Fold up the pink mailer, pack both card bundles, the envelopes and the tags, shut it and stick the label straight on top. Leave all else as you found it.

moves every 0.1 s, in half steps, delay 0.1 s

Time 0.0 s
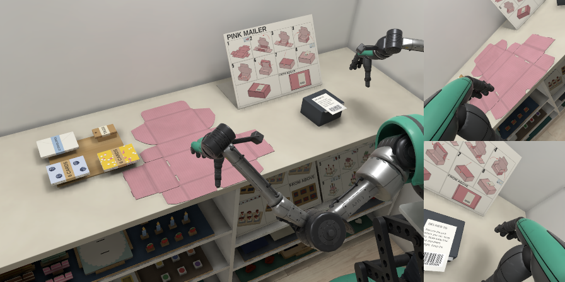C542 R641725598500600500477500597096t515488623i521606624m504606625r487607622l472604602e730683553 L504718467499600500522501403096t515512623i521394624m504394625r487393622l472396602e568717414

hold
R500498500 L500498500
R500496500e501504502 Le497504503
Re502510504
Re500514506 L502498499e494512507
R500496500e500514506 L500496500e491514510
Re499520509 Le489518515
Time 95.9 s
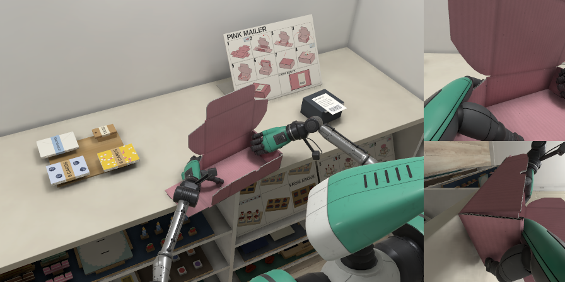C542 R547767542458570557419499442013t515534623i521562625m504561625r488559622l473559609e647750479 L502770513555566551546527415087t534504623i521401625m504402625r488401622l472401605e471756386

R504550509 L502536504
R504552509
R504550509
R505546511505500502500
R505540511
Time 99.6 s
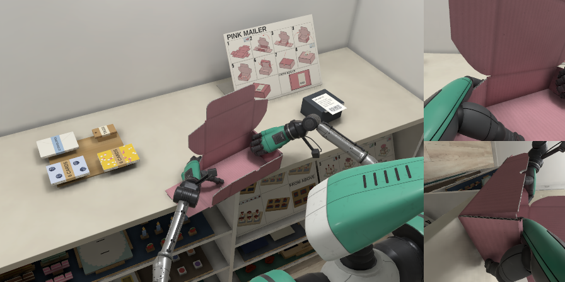C542 R547768541462576554419501442015t515533623i521563626m504562625r488559622l473559609e645748480 L502770513555566551546527415087t535504623i521404626m504402625r488401622l472401605e471757386

R503496503483500490500
R503492501483500490500
R503494501489502494500t500502500i500495499m500498499r500498499l500498500 Li500499500
R501498502495502498500 Lt479511497
Rt500503499i500497499 Li500499500
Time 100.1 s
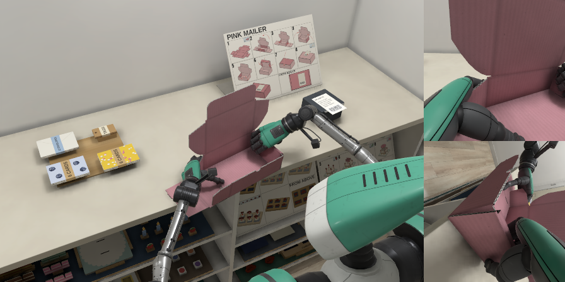C542 R548767541469585543419500441014t515533623i521562625m504561625r488559622l473559609e639744482 L503770514555566550545527415088t535505623i522403626m504402625r488401622l472401605e471756386

Rt500504499i499497499m500498500
R502504504498500501500t501507499i499495499
R502504504494500507500t501516495i499490497m500495498r500497499
R502502506492500512500t503525490i499484495m501492497r500496498 Li499500500
R502502506489500515500t503527488i499484493m501492496r500495498
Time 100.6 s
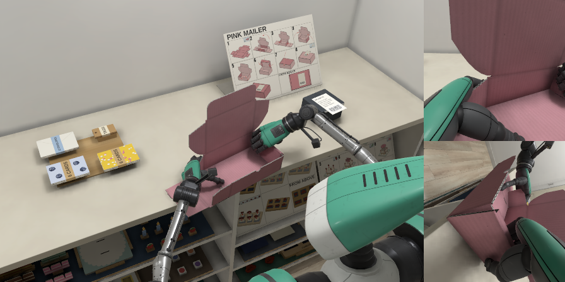C542 R548767541466585541419496441011t515534624i521560625m504560625r487559622l473558609e639744482 L503770514555566550545527415088t535505623i521402625m504402625r488401622l472401605e471756386

R502500504489500515500t503527488i500484494m500491497l500497499
R499500503488500513500i500489496
R499500503490502513500m500494498
R499500503i499490496r501495498l500494498
Li501500500
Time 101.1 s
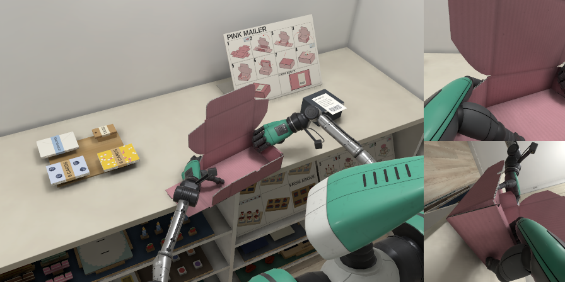C542 R548766541457584534421482442004t515537623i521555624m504557625r487559622l473561610e639747481 L503770514555566550545527415089t536505623i520402625m504402625r488401622l472401605e471756386

Ri499491496
hold
hold
R500502500509502501500t503520492i500494498m500496498r500496499l500496499
R502502495519504499500t502516494i500496499
R506504493524506496500t502513495i500497499m500497498l500494499e545506494
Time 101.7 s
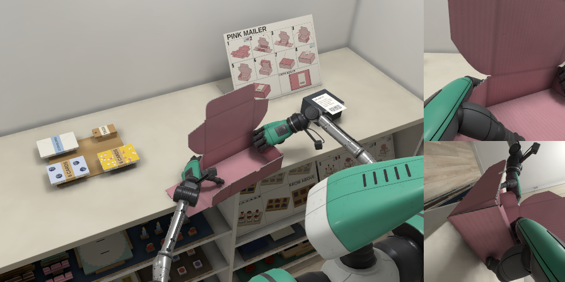C542 R548766541458582538420486441005t515537623i521556625m504557625r487559622l472560610e640747481 L503770514556566550545527415089t536505623i521402625m504402625r488401622l472401605e471756386

R504508494527506498500t501511497i500498499m500497499e543506493
R501512497527504502500t500509497l501496499e537512491
R498516501526500507500t500508497i500498499m500498499l501497499
R499522503517500504500
R499528503t499507498i500498500
